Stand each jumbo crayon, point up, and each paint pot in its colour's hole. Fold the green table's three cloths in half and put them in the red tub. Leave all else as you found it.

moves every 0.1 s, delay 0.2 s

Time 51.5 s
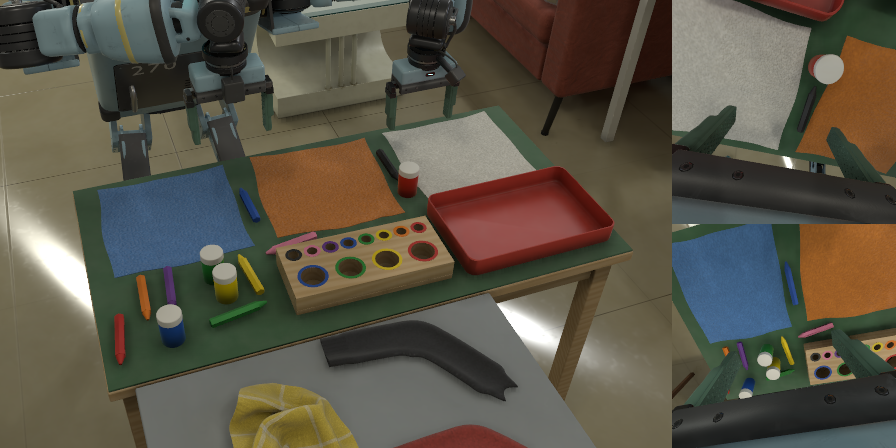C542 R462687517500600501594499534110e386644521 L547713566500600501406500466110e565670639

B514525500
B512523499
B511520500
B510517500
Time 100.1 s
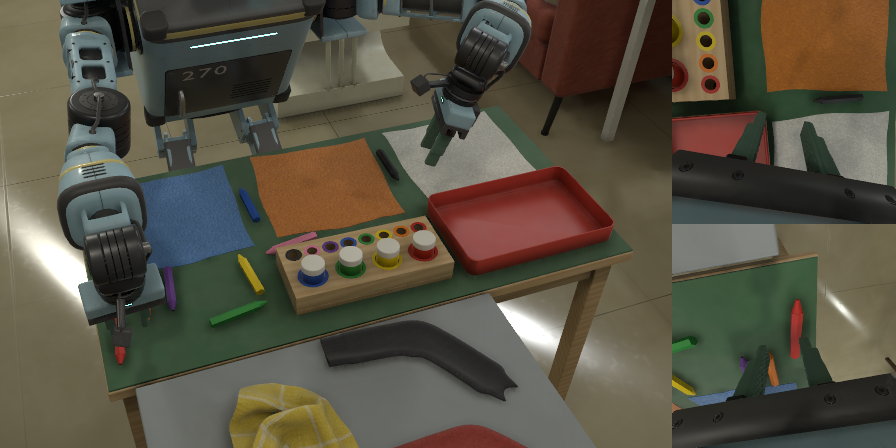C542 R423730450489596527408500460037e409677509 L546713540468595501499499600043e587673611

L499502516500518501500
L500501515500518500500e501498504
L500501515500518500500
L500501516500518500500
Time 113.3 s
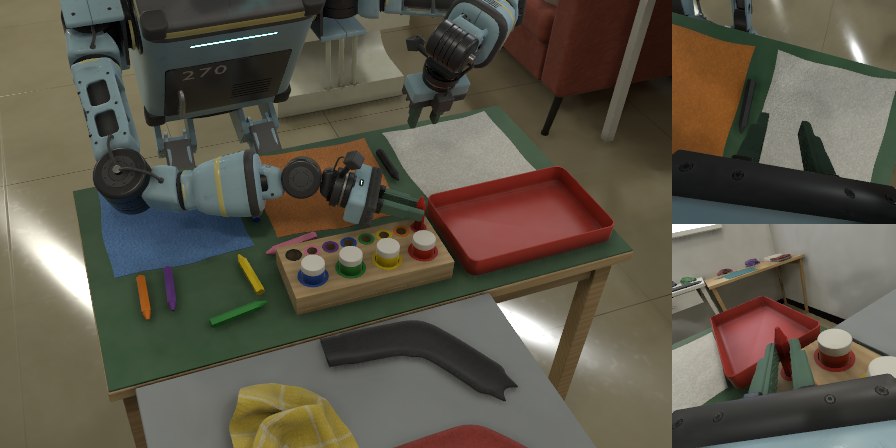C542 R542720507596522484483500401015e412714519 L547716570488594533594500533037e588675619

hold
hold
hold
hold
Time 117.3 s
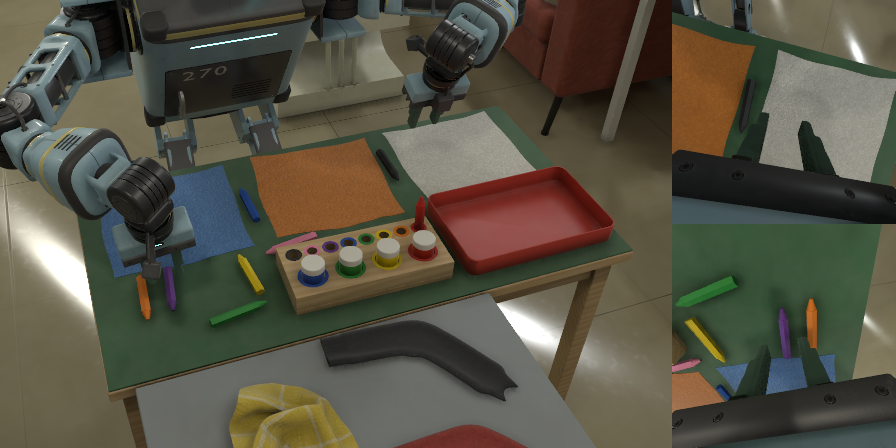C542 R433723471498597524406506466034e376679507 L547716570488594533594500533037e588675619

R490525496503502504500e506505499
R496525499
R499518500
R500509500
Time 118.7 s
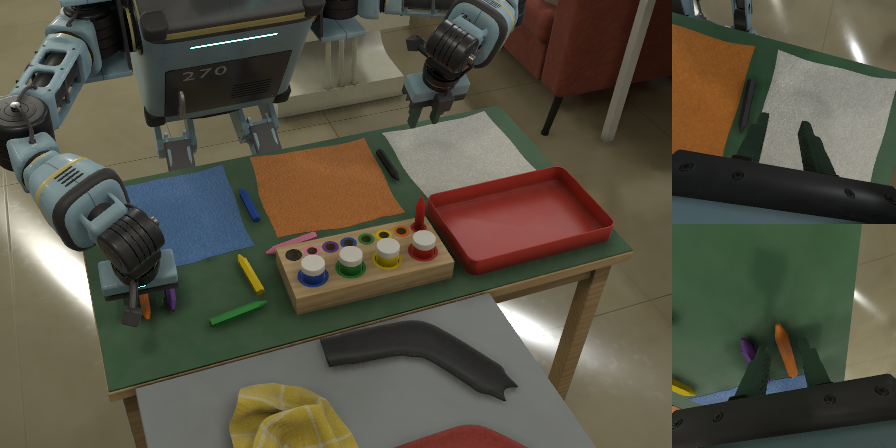C542 R425738469491594532404500472034e378680507 L547716570488594533594500533037e588675619

R500503500
R500503500
R500503500
R500502500
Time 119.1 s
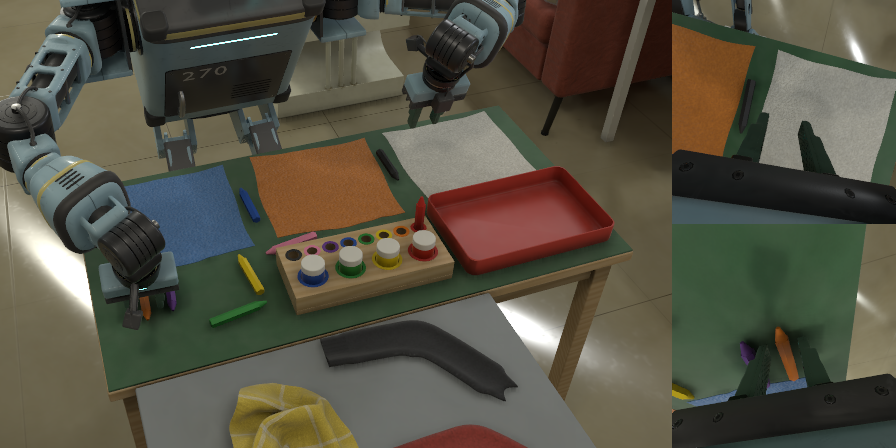C542 R425739469491594532404500472034e378681507 L547716570488594533594500533037e588675619

R500502500
R500503500
R500500500
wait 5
R500500500501500500495
hold
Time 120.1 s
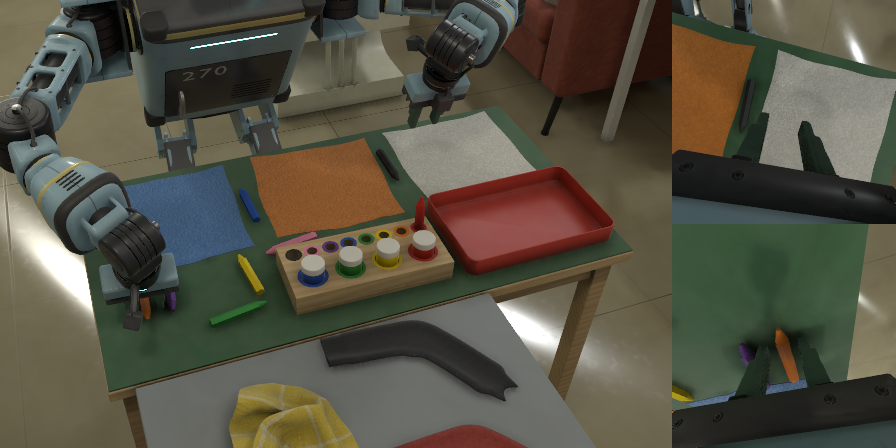C542 R425739469491594532404500472034e378681507 L547716570488594533594500533037e588675619

R500500500500500500495
hold
R500500500500500500495
hold
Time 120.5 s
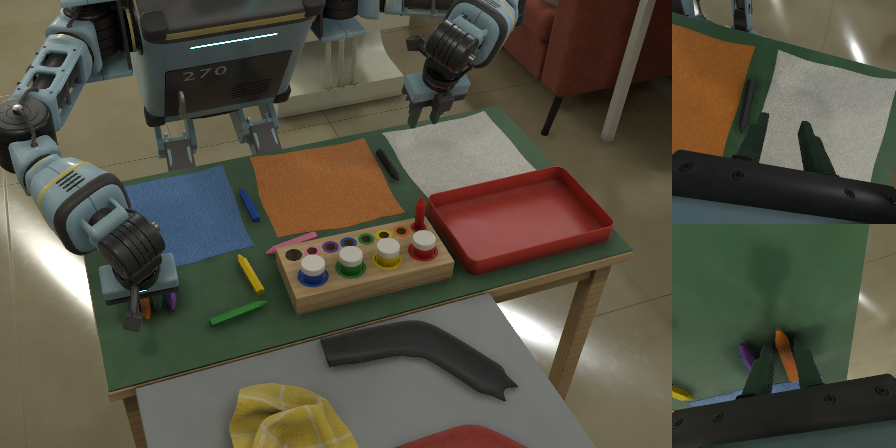C542 R425739469491594533404500472024e379681507 L547716570488594533594500533037e588675619

R500500500500500500495
hold
R500500500500500501495
hold
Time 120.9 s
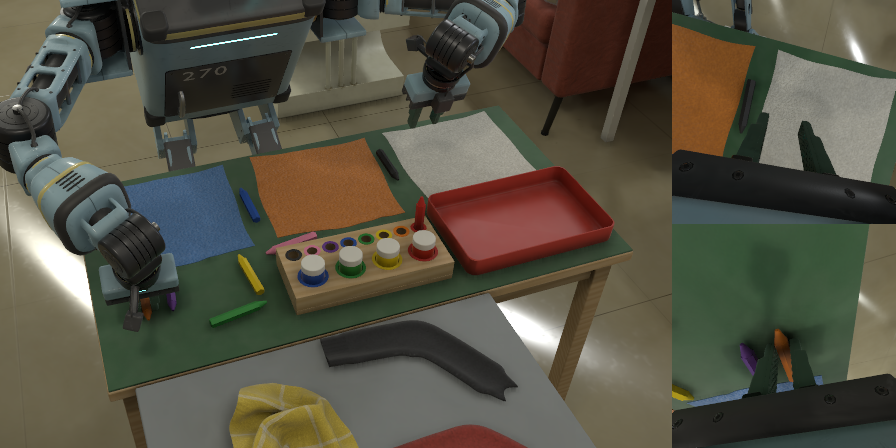C542 R425739469491594533404500472016e379681507 L547716570488594533594500533037e588675619

R500500500500500500495
hold
R500500500500500500504
hold
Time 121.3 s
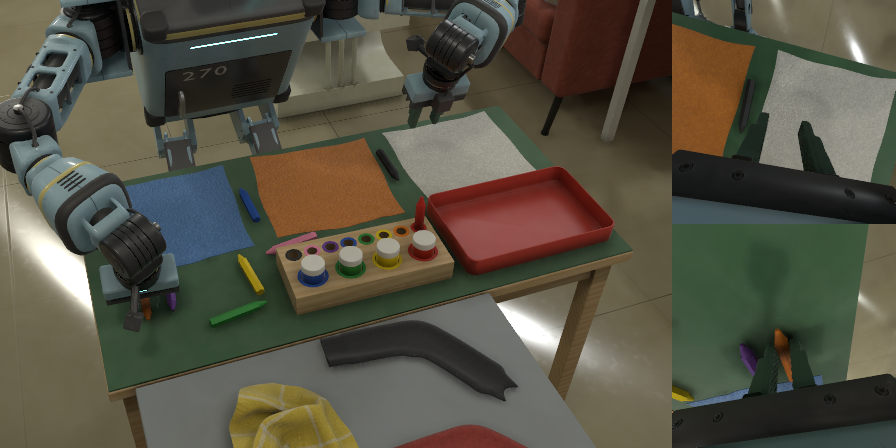C542 R425739468490594533404500472015e379681507 L547716570488594533594500533037e588675619

hold
R500489501
R500476501
R501464502499500499500
R505461504498499498500
R516467506496496494500
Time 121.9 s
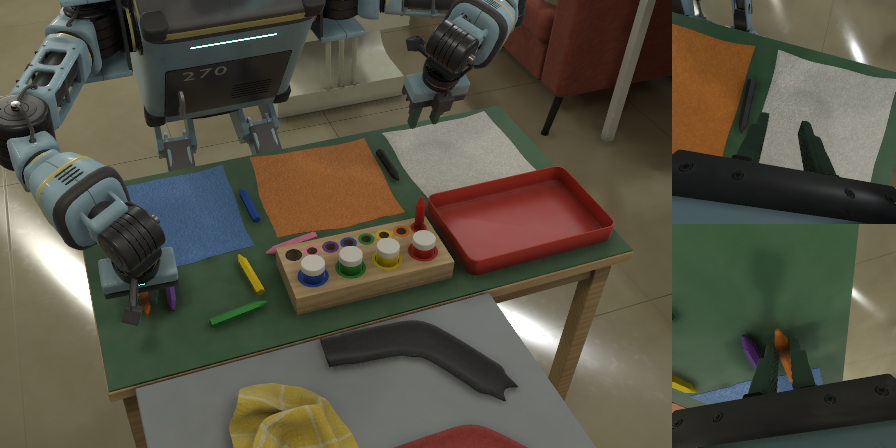C542 R425734469490594533404500472015e378679507 L547716570488594533594500533037e588675619

R527479509493493491500
R533489510491492489500
R534494510491492488500
R534496510491492488500
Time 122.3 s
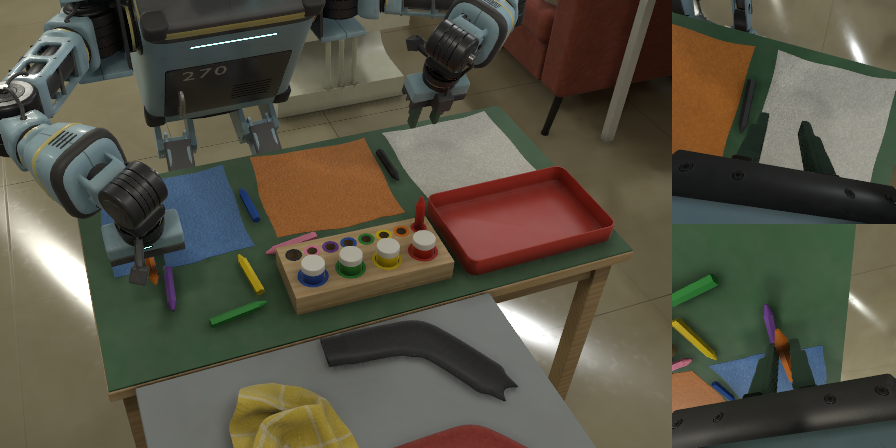C542 R432721471496597526406505466015e376673508 L547716570488594533594500533037e588675619

R535496510490492488500
R535496510490492489500
R535496510491492489500
R534496510491492488500e501500500
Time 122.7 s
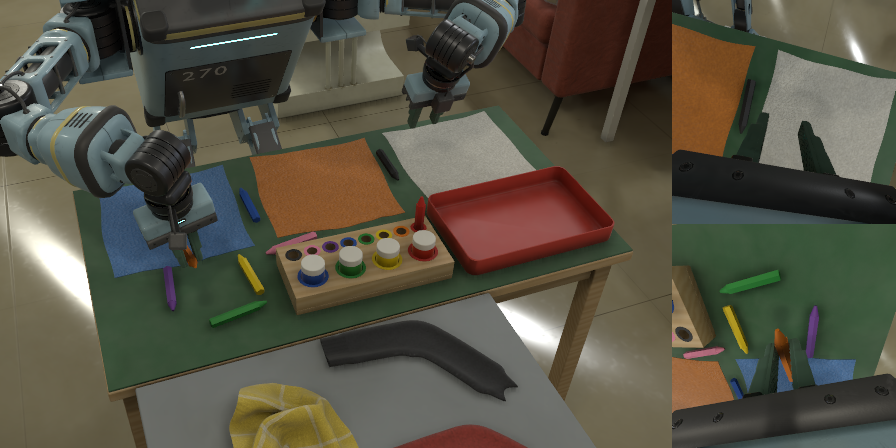C542 R447718476511599512413515454015e375673508 L547716570488594533594500533037e588675619

R534495510490492488500
R534494510490492488500
R534495511491491489500
R535494511491491488500
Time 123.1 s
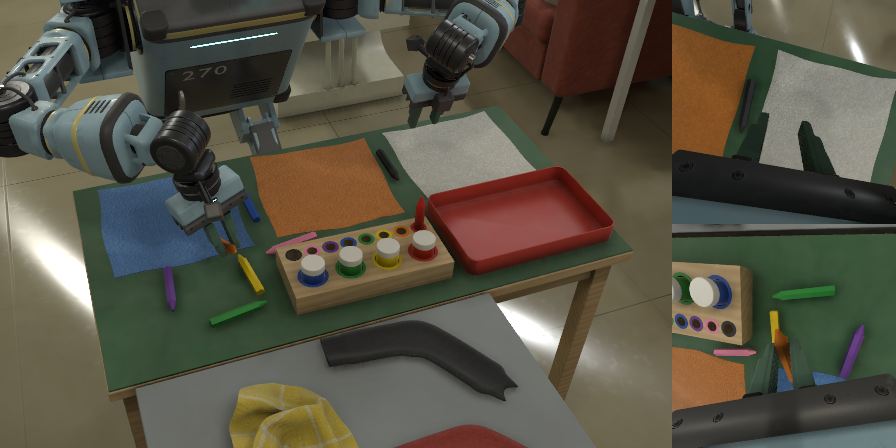C542 R462716480527596499422521441015e376673508 L547716570488594533594500533037e588675619

R535494511491492488500
R534494511491492488500
R535494511490492488500
R535494511490492489500
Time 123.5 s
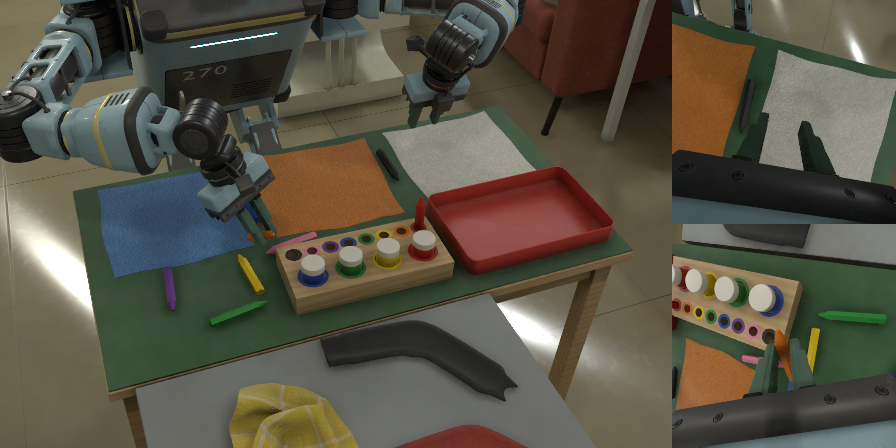C542 R477714485543590491435524428015e379676507 L547716570488594533594500533037e588675619

R534494512490492489500e512504499
R534493512490492488500e512504499
R534493512491492488500
R534493512491492488500
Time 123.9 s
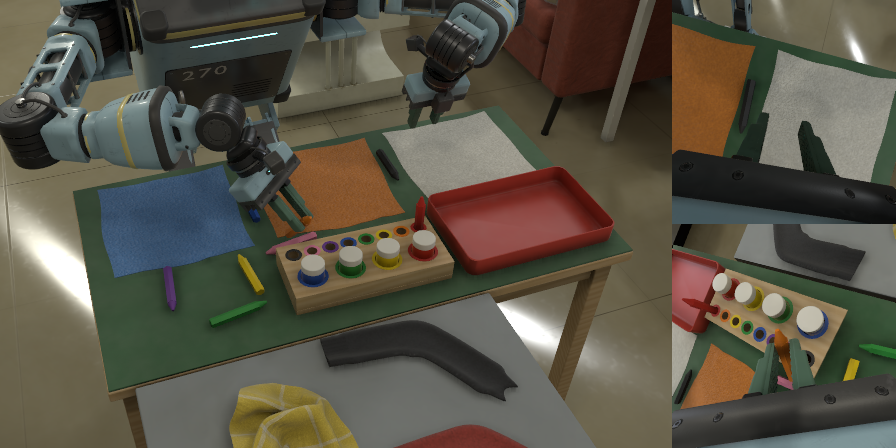C542 R492711490559579484448522418015e384678507 L547716570488594533594500533037e588675619

R534493512490492488500
R534493513490491488500
R533493512491492489500
R533493512491492489500e518510503
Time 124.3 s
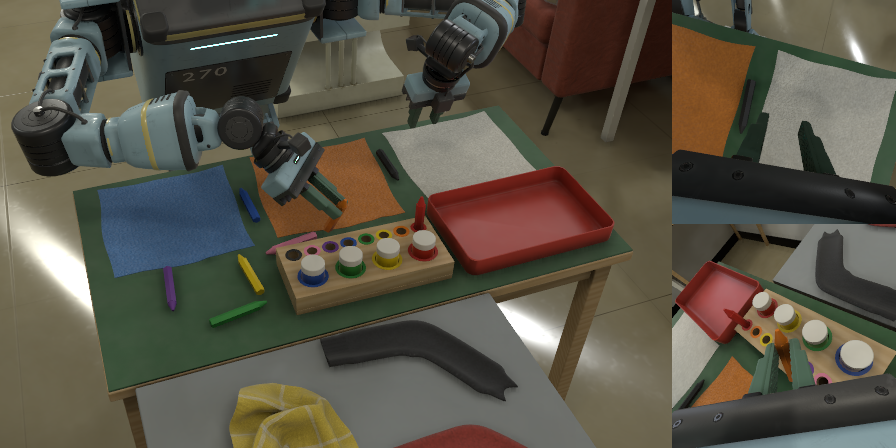C542 R507708495574565482462518409015e390682507 L547716570488594533594500533037e588676619

R534493513490492488500e519508503
R533494513490492488500e519511504
R531497513491492489500
R524505510493494491500
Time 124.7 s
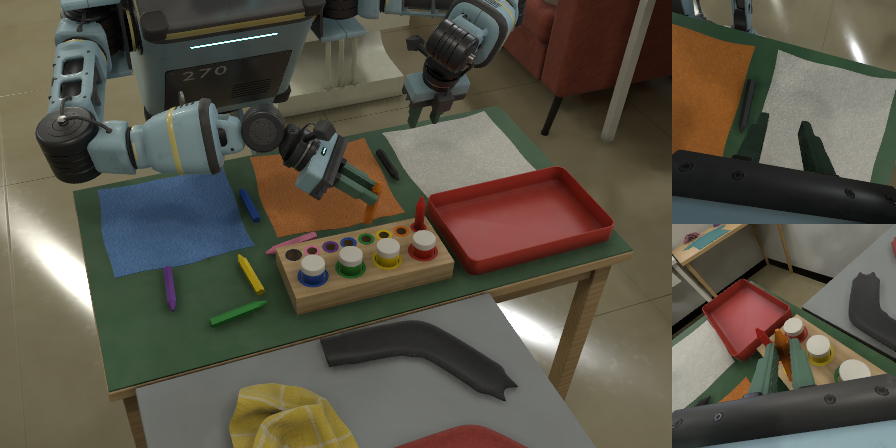C542 R522705500586548484476509403015e398686508 L547716570488594533594500533037e588675619

R516517507495496494500
R508519503
R502516500
R500509500
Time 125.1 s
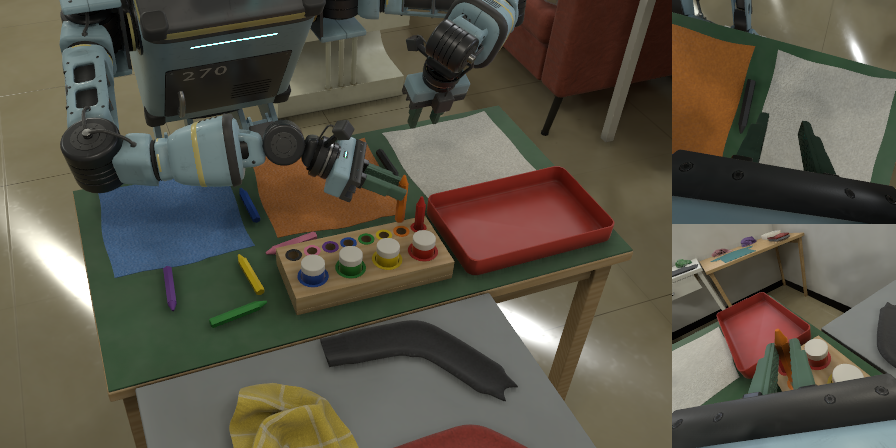C542 R533708504593535487486500401015e405694510 L547716570488594533594500533037e588675619

hold
hold
hold
hold
R499501500
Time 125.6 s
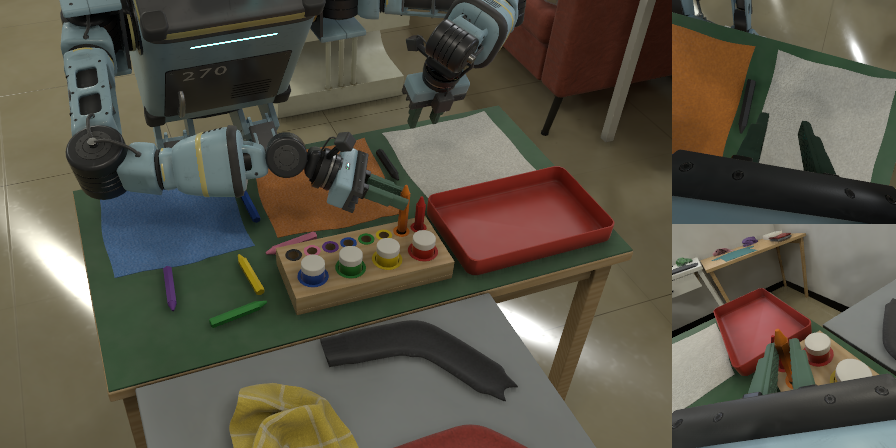C542 R534712504593535487487500401015e406697511 L547716570488594533594500533037e588675619

hold
R500502500
R500502500
R500503500
R500503500
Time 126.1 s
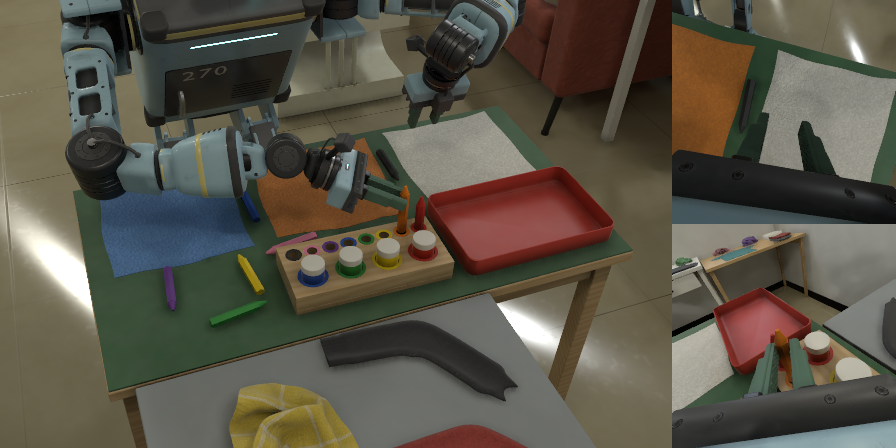C542 R533713504593535487487500401015e406698511 L547716570488594533594500533037e588675619

R500503500
R500504500
R500505500
R500505500
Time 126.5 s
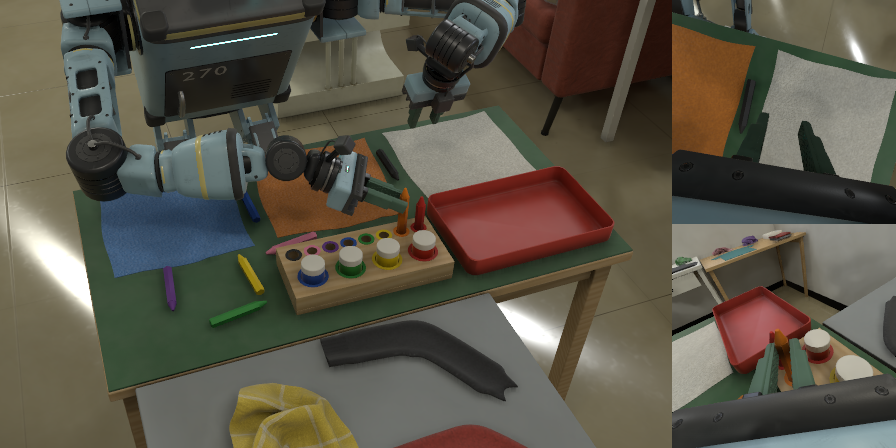C542 R533714504593535487487500401015e406698511 L547716570488594533594500533037e588675619

R500505500
R500506500
R500506500
R500506500e500501500
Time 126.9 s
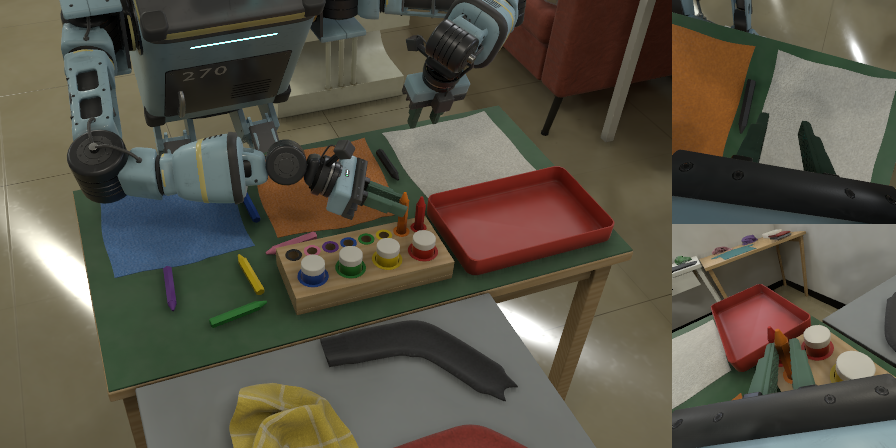C542 R533716504593535487487500401015e406700512 L547716570488594533594500533037e588675619

R500506500e500501500
R500505500e499502501
R500505500e500503501
R500505500e500503501
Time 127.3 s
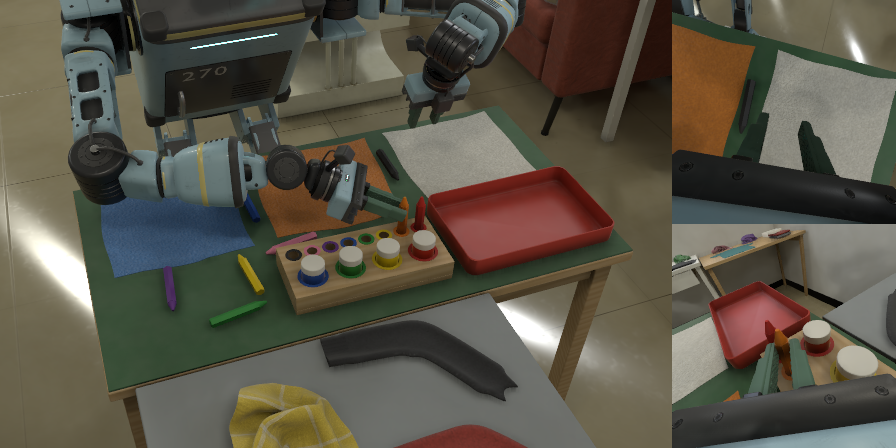C542 R533719504593535487487500401015e405701512 L547716570488594533594500533037e588676619

R500506500e500504501
R500504500e500503501
R500500500
hold
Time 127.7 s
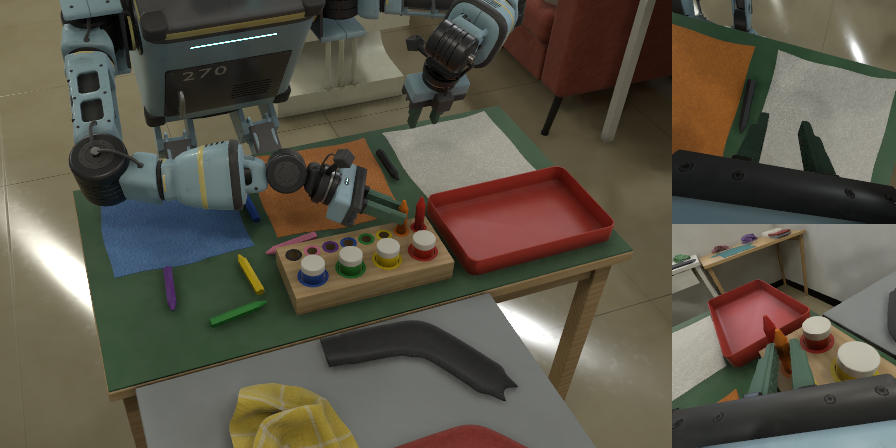C542 R533720504593534487487500401015e405702512 L547716570488594533594500533037e588675619

hold
hold
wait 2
R500500500500500500513
hold
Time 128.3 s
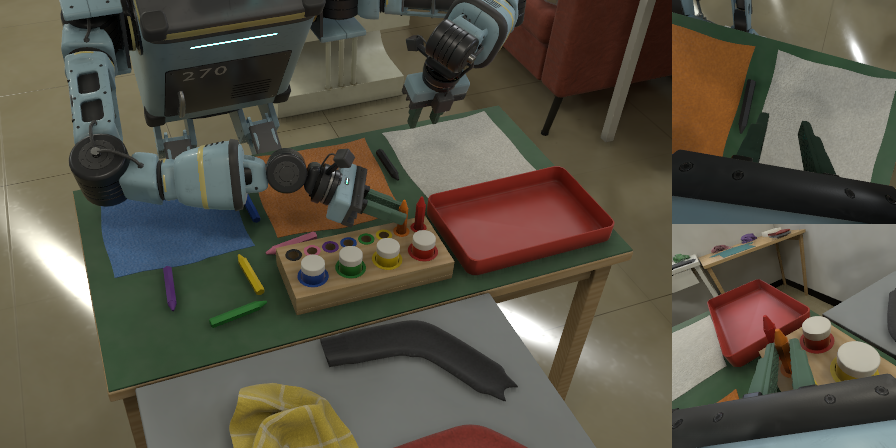C542 R533720504593535487487500401015e405702512 L547716570488594533594500533037e588675619

hold
hold
hold
hold
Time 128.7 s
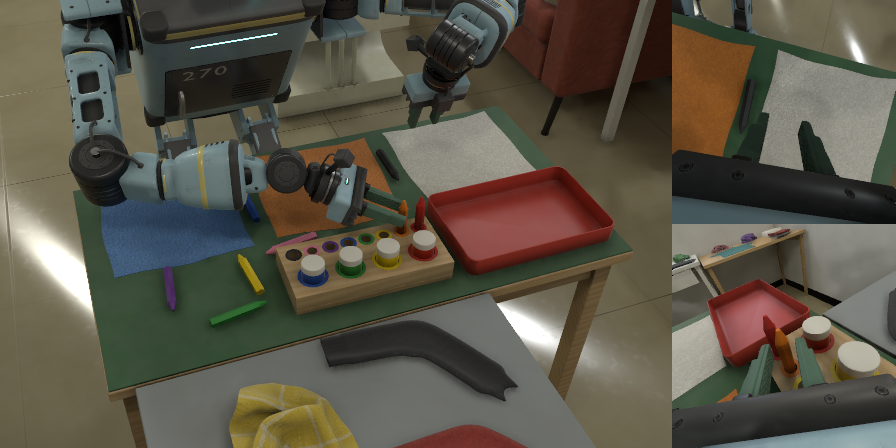C542 R533720504593535487487500401028e405702512 L547716570488594533594500533037e588675619

hold
R490494501
R478487503
R472478503
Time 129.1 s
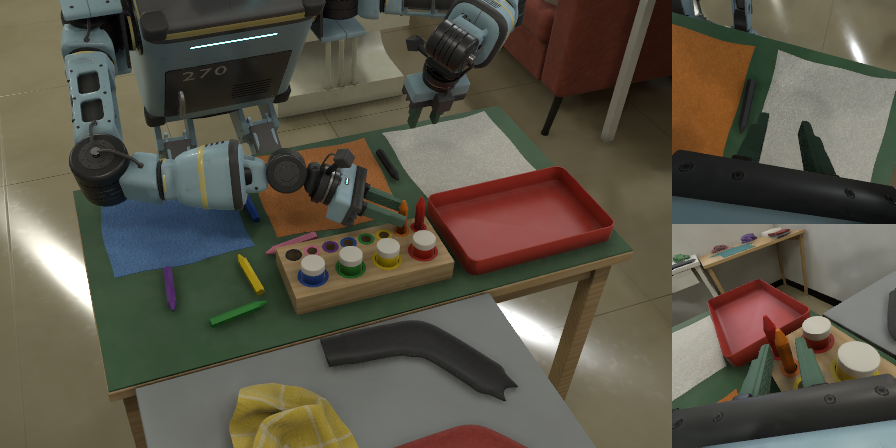C542 R533720504593535487487500401028e405702512 L547716570488594533594500533037e588675619

R471472503499498501503
R474478502495494504500e475464489
R478489500491490506500
R482497499489488507500
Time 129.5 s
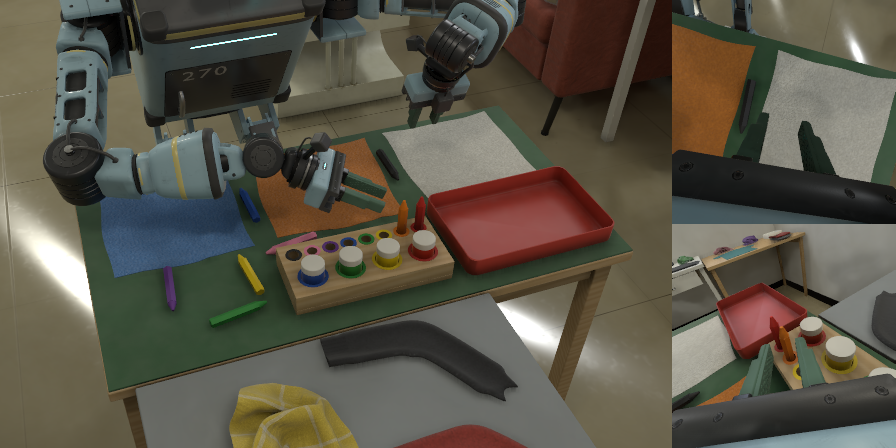C542 R522711506593535488487499401029e395698510 L547716570488594533594500533037e588675619

R485501498489488508500
R486503497489489508500
R487504497490489508500
R487506497490488508500
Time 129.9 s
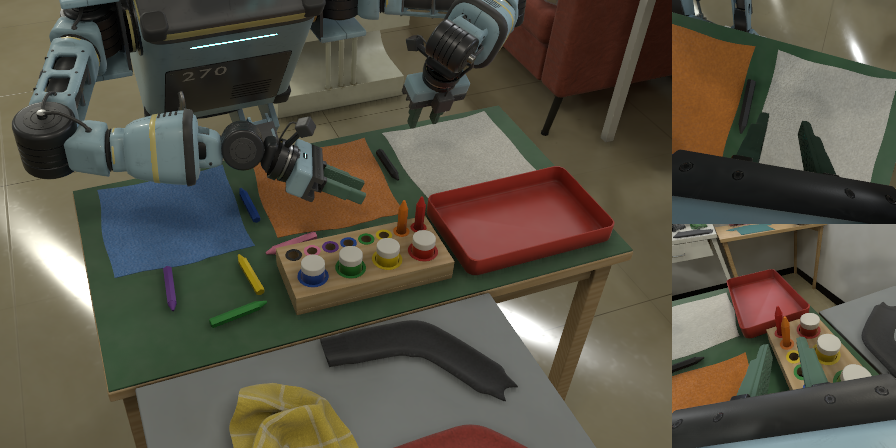C542 R514709506590543497504484401031e388681507 L547716570488594533594500533037e588676619

R487505497489488508500
R486505498489488508500
R487504499489488508500
R487505498490488508500
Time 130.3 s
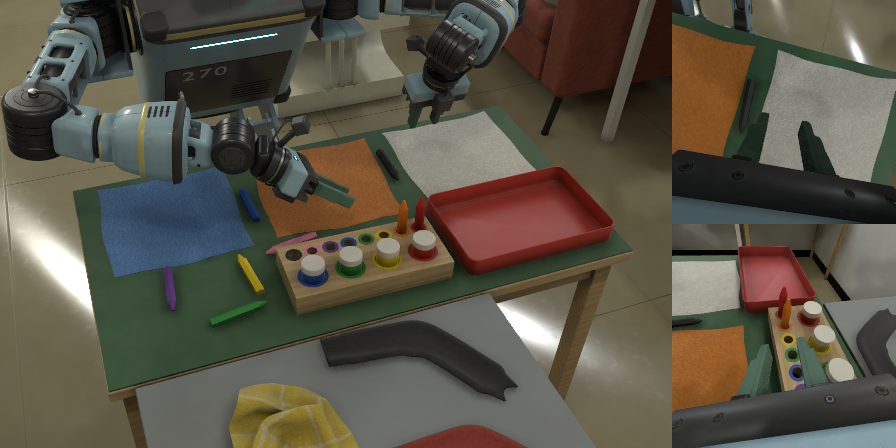C542 R508711504584553504523470408031e386674507 L547716570488594533594500533037e588676619

R487505497490488508500
R486505496489488508500
R486505496489489508500
R487505496489489507500
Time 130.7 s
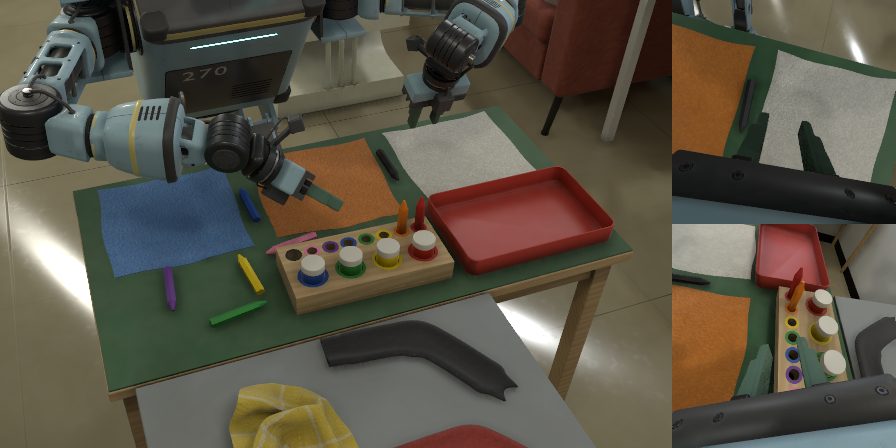C542 R502713503576564510543460419031e384674507 L547716570488594533594500533037e588676619

R487505496489489507500
R486505496489489508500
R486505496490488508500
R486505496490488508500
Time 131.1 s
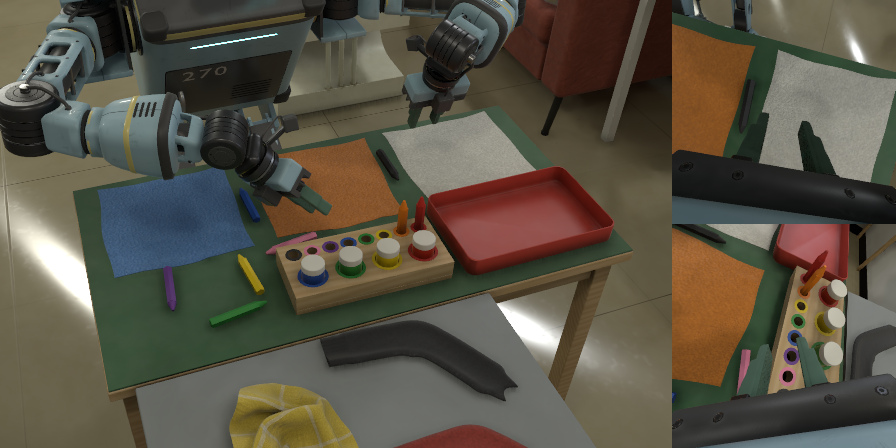C542 R496715502567574510561454436031e384672507 L547716570488594533594500533037e588676619

R486504496489489508500
R486504496489489508500
R487504495489488508500
R487504495490488508500e502491501
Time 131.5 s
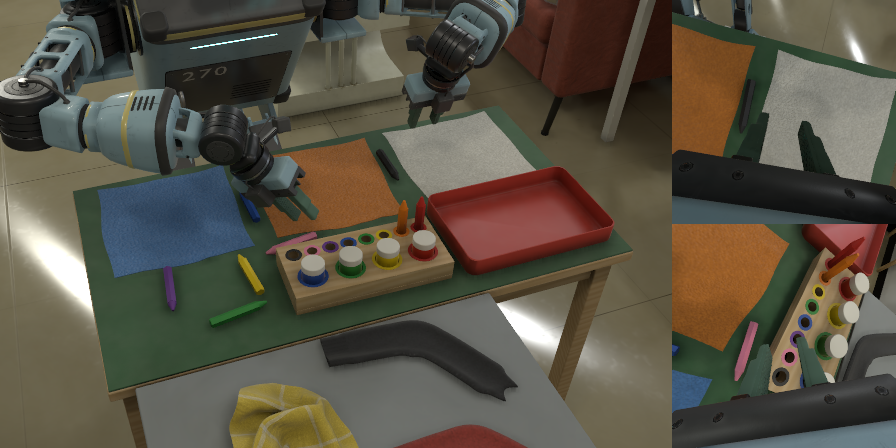C542 R490717500555583508576453455031e384669507 L547716570488594533594500533037e588676619

R486504495490489508500e501490501
R486504495489489508500e499490502
R486504495489488508500
R487503495489489507500
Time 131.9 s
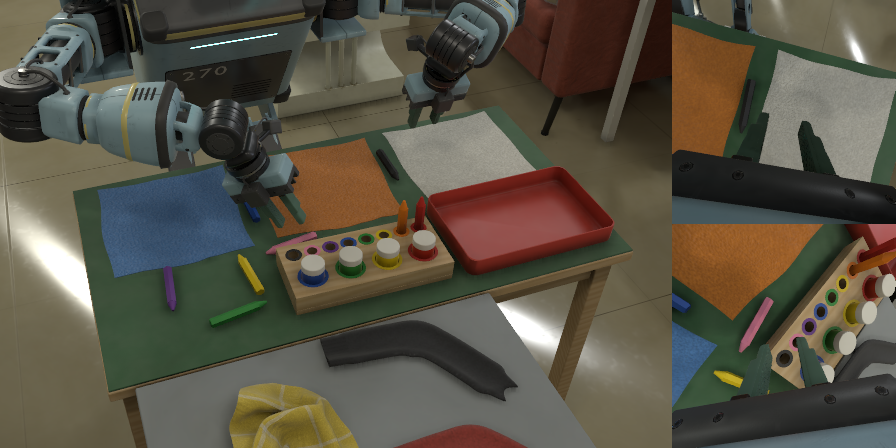C542 R484719498544590503588458477031e384666507 L547716570488594533594500533037e588676619

R486506496490489508503
R486503494489489508500
R486503494489488508500
R486503495490488508500
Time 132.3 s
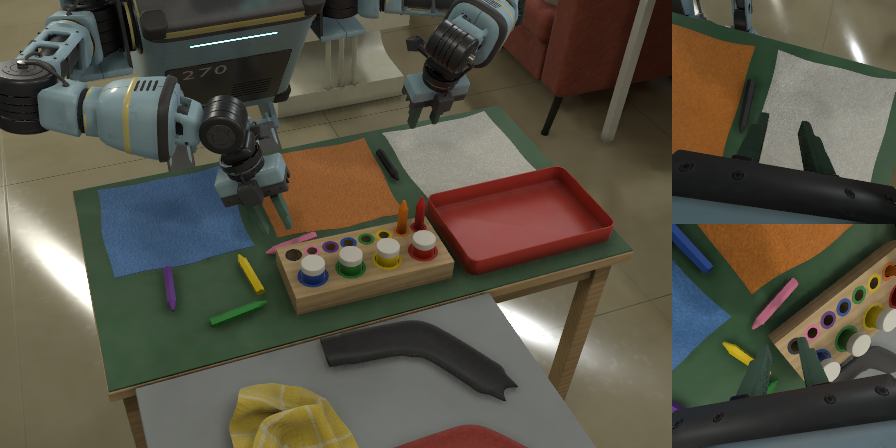C542 R478721496534594495594466499034e384663508 L547716570488594533594500533037e588675619

R486503495490489508500
R487504494489489507500
R487506494489489507500
R487508494489488508500
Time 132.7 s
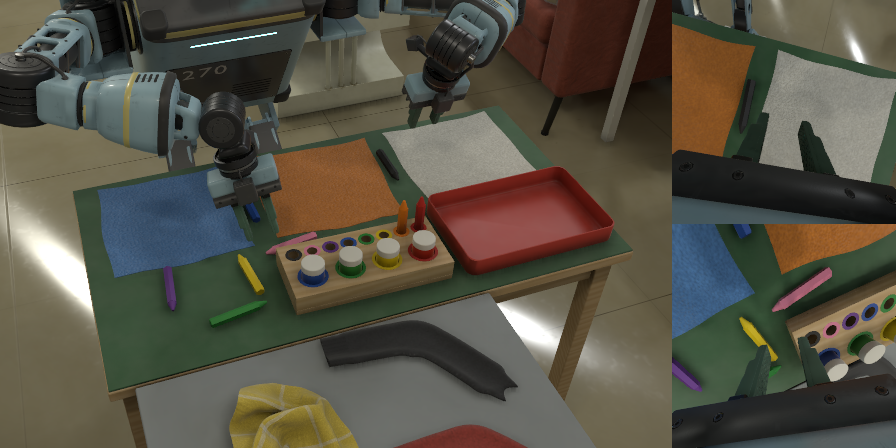C542 R472722494524596485596479521034e383660509 L547716570488594533594500533037e588675619

R488511495490489508500
R491518496493492506500
R494524498495495503500e503505499
R498523499e503508498
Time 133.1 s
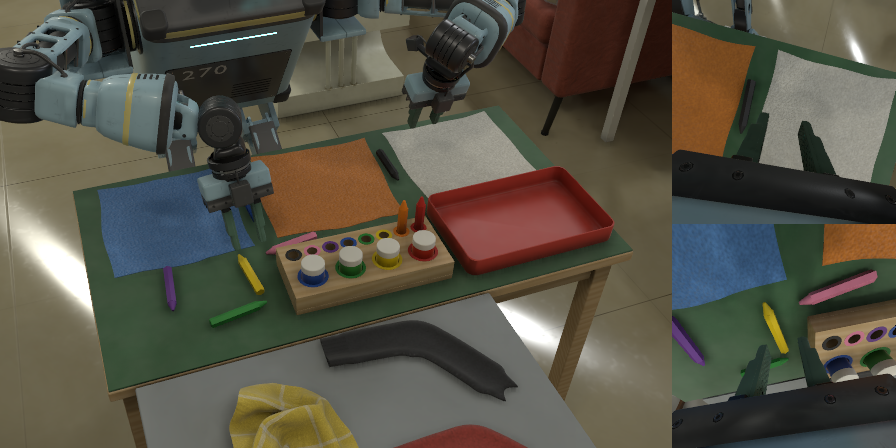C542 R466725491517595473592495539034e382659509 L547716570488594533594500533037e588675619

R499517500499499500500e501509498
R500509500500500500500e502504499 Le500497500
Le500503499
hold
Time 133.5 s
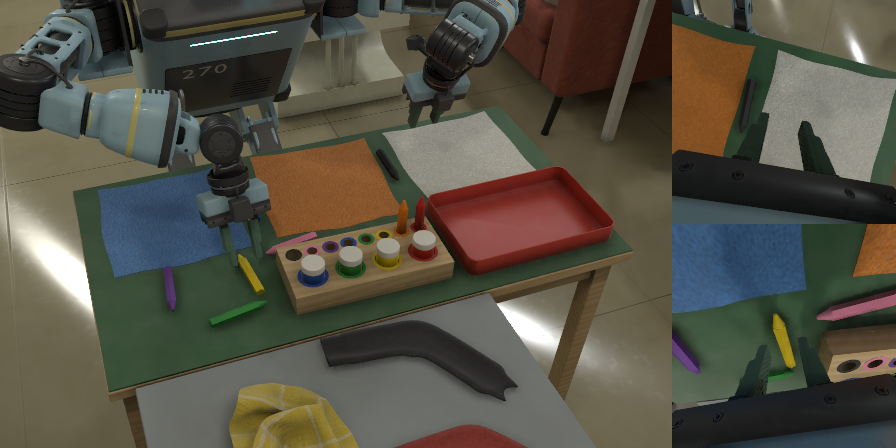C542 R465734490516594469590499544034e382662508 L547716570488594533594500533037e588674619

hold
R499501500
R499503501
R499504502
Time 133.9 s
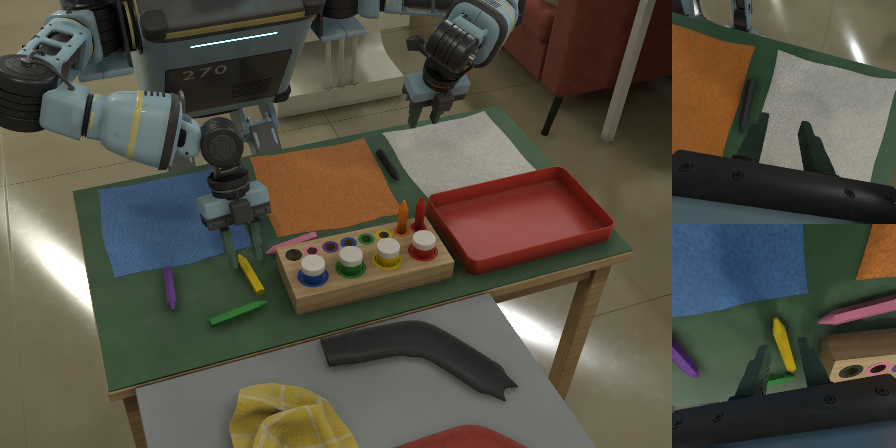C542 R465735491515594469590500544034e383662508 L547716570488594533594500533037e588675619

R499505502500500501500
R500505500
R500505500
R500503500
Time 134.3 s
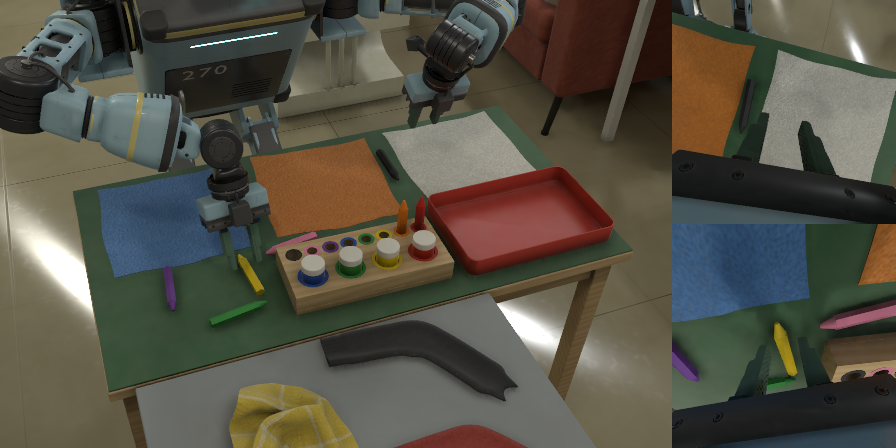C542 R464737491515594469590500544034e383663508 L547716570488594533594500533037e588675619

R500502500
R500502500
R500503500
R500503500
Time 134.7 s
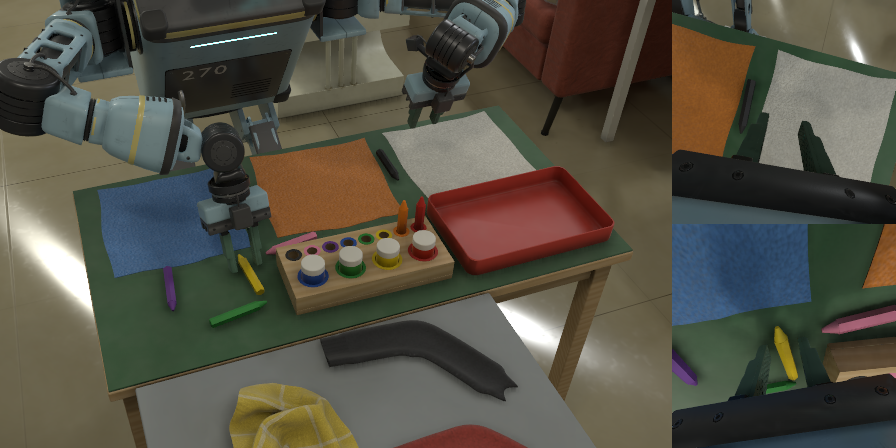C542 R465738491515594469590500543034e383663508 L547716570488594533594500533037e588675619

R500502500
R500502500
R500500500
hold
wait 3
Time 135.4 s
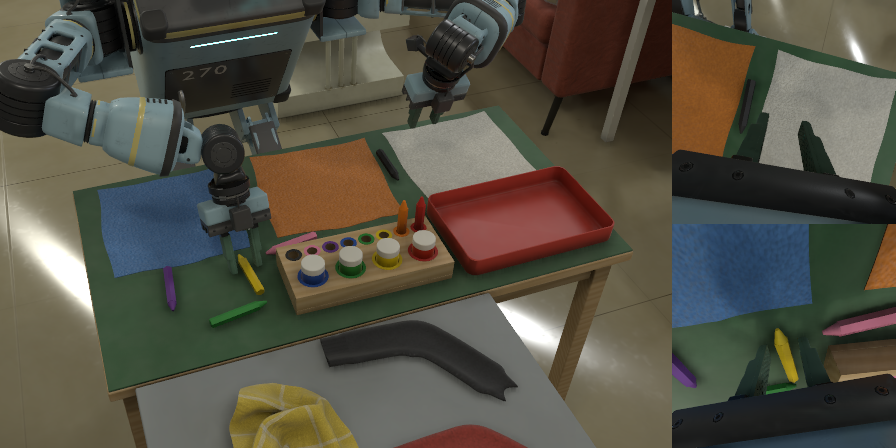C542 R465739491515594469590500543034e383664508 L547716570488594533594500533037e588675619

hold
R500500500500500500495
hold
R500500500500500500495
hold
R500500500500500500495
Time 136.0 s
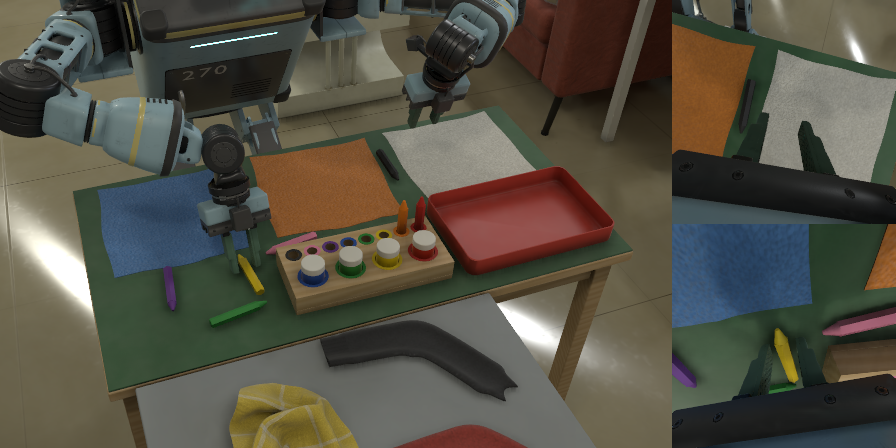C542 R465739491515594469590500544024e383664508 L547716570488594533594500533037e588675619

hold
R500500500500500500495
hold
R500500500500500500495
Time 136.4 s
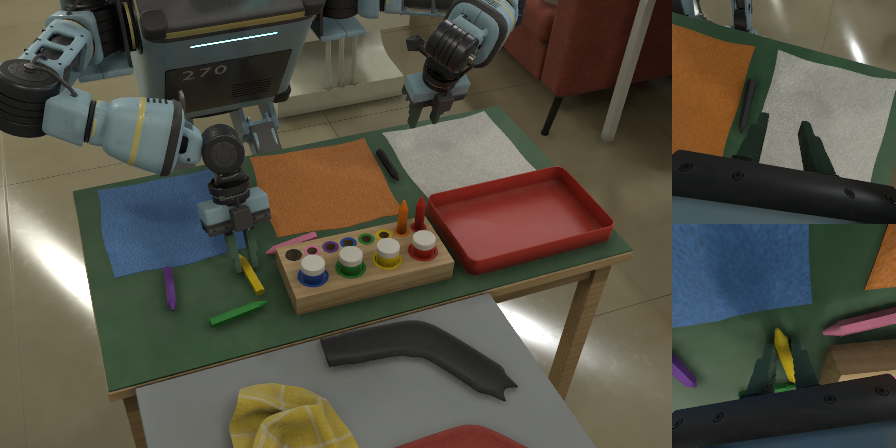C542 R465739491515594469590500543016e383664508 L547716570488594533594500533037e588675619

hold
R500500500500500500495
hold
R500500500500500500504
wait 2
R500489501
R500476501
R501465502502501499500
R503461503503503497500
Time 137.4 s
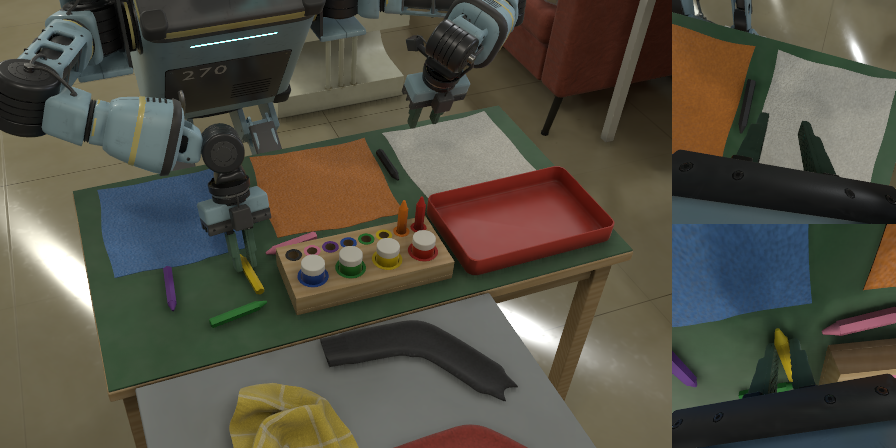C542 R465738491515594469590500544015e383663508 L547716570488594533594500533037e588675619

R508469504506507496500
R512480504509510494500
R515488504511511493500
R515493504511511493500
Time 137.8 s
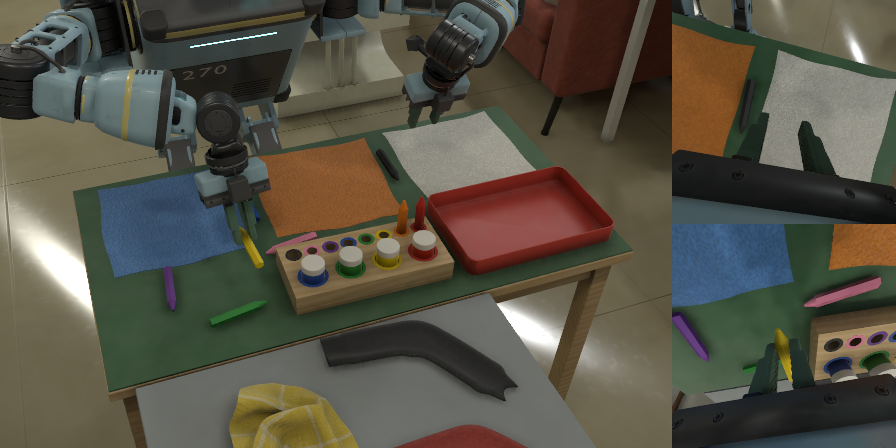C542 R466723493517595473592495539015e381657509 L547716570488594533594500533037e588675619

R515496504510511492500
R515497504510511492500e505503499
R515497504511511493500
R515496504511511493500
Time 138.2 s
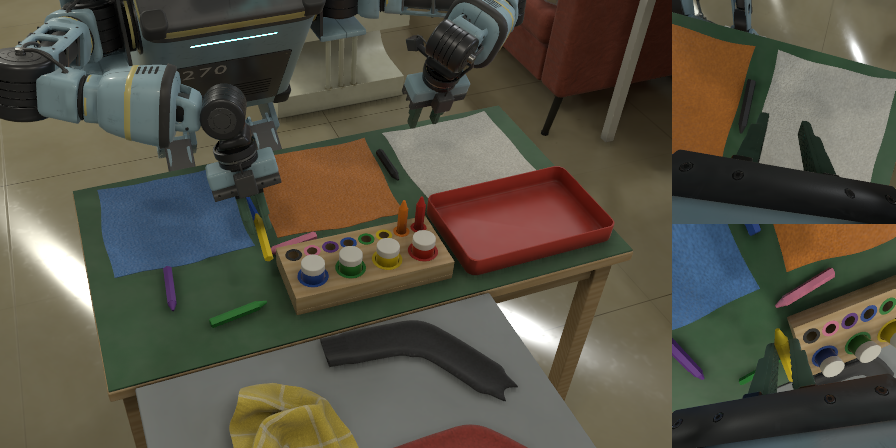C542 R473719494524596485596480521015e383659509 L547716570488594533594500533037e588675619

R515497504510511492500
R515496504510511492500
R515496504510511493500
R516496504511511493500
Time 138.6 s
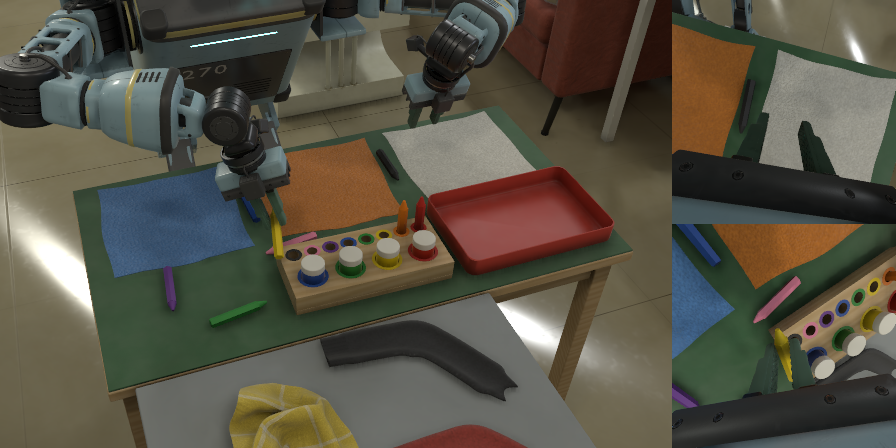C542 R479717496533594496594467500015e385661508 L547716570488594533594500533037e588675619

R515496503511511492500
R515496503510511492500
R515496503510511493500
R515495503510511493500
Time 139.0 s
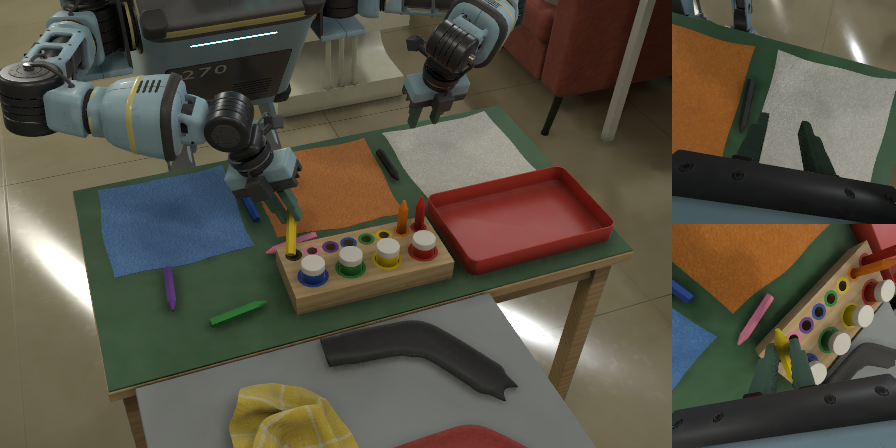C542 R486715498543590505588459479015e386664508 L547716570488594533594500533037e588675619

R515495503511511492500
R515495503511511492500
R515496503510511493500
R516495503510511493500
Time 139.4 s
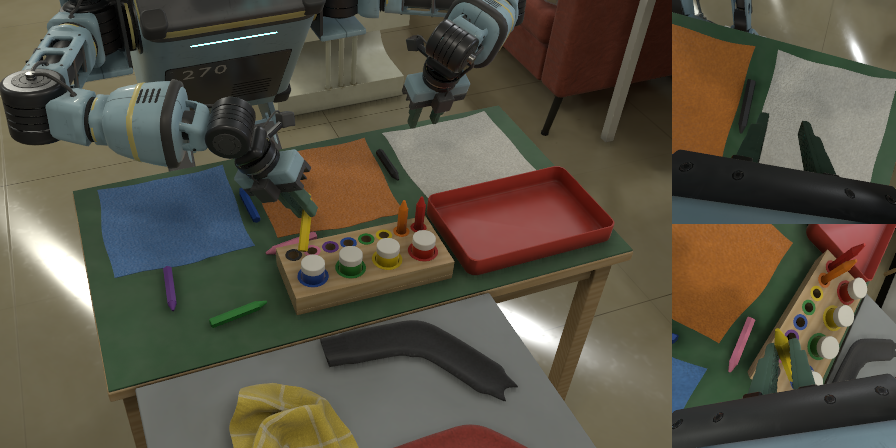C542 R493713499554583510578454457015e387668507 L547716570488594533594500533037e588675619

R516495503510511492500e501502500
R516495502511511492500e501502500
R515495502511511493500e501505500
R515496502510511493500
